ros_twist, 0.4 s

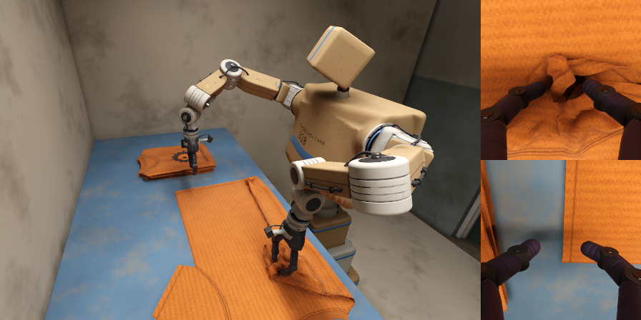R 478 -262 101, 0 -1 -100, -1 100 -1, 41, tips 0 -29 146, 0 28 147. L 326 245 39, 21 0 -98, 1 -100 0, 37, tips 0 30 146, 0 -23 146. Base. Camera 634 694 662, -31 -82 -47, -94 34 4

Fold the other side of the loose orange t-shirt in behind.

right_twist: {linear: {x: 0.000, y: 0.000, z: 0.000}, angular: {x: 0.00, y: 0.00, z: 0.00}}
right_gripper: {position: 0.041}
right_thumb: {thumb_x: 0.000, thumb_y: 0.000, thumb_z: 0.000}
right_index: {index_x: 0.000, index_y: 0.000, index_z: 0.000}
left_twist: {linear: {x: 0.000, y: 0.000, z: 0.000}, angular: {x: 0.00, y: 0.00, z: 0.00}}
left_gripper: {position: 0.022}
left_thumb: {thumb_x: 0.000, thumb_y: -0.016, thumb_z: 0.000}
left_index: {index_x: 0.000, index_y: 0.014, index_z: 0.000}
cmd_vel: {linear: {x: 0.000, y: 0.000}, angular: {z: 0.000}}
